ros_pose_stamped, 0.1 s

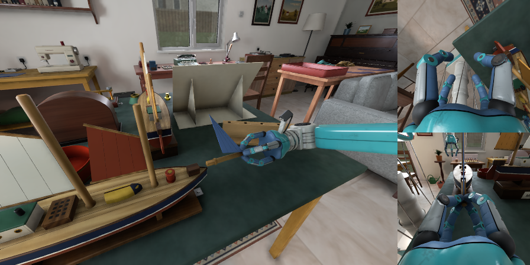R 359 -284 93, 11 99 0, 71 -8 -70, 4, tips 0 -8 122, 9 0 122, 0 9 123, -9 0 123. L 321 330 146, 0 0 -100, 100 8 0, 53, tips 0 33 123, 33 0 123, 0 -34 123, -33 0 123. Base. Head -28 32. Camera 155 -42 338, 75 -40 -53, -47 -88 0
right_pose: {position: {x: 0.3592, y: -0.2839, z: 0.0928}, orientation: {x: -0.667, y: -0.237, z: -0.306, w: 0.637}}
right_gripper: {position: 0.0040}
right_thumb: {thumb_x: 0.0000, thumb_y: -0.0082, thumb_z: 0.1221}
right_index: {index_x: 0.0089, index_y: 0.0000, index_z: 0.1222}
right_middle: {middle_x: 0.0000, middle_y: 0.0092, middle_z: 0.1228}
right_ring: {ring_x: -0.0086, ring_y: 0.0000, ring_z: 0.1225}
left_pose: {position: {x: 0.3213, y: 0.3300, z: 0.1461}, orientation: {x: 0.678, y: 0.735, z: 0.001, w: 0.002}}
left_gripper: {position: 0.0534}
left_thumb: {thumb_x: 0.0000, thumb_y: 0.0331, thumb_z: 0.1229}
left_index: {index_x: 0.0330, index_y: 0.0000, index_z: 0.1228}
left_middle: {middle_x: 0.0000, middle_y: -0.0337, middle_z: 0.1235}
left_ring: {ring_x: -0.0333, ring_y: 0.0000, ring_z: 0.1232}
base: {forward: 0.0000, left: 0.0000, turn_left: 0.000}
head: {pan: -0.487, tilt: 0.558}

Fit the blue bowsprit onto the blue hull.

right_pose: {position: {x: 0.3594, y: -0.2781, z: 0.0916}, orientation: {x: -0.666, y: -0.237, z: -0.306, w: 0.637}}
right_gripper: {position: 0.0000}
right_thumb: {thumb_x: -0.0010, thumb_y: 0.0207, thumb_z: 0.0981}
right_index: {index_x: -0.0296, index_y: 0.0000, index_z: 0.0809}
right_middle: {middle_x: -0.0010, middle_y: -0.0308, middle_z: 0.0798}
right_ring: {ring_x: 0.0304, ring_y: 0.0000, ring_z: 0.0805}
left_gripper: {position: 0.0533}
left_index: {index_x: 0.0329, index_y: 0.0000, index_z: 0.1227}
left_middle: {middle_x: 0.0000, middle_y: -0.0336, middle_z: 0.1235}
left_ring: {ring_x: -0.0330, ring_y: 0.0000, ring_z: 0.1229}
base: {forward: 0.0002, left: 0.0000, turn_left: 0.000}
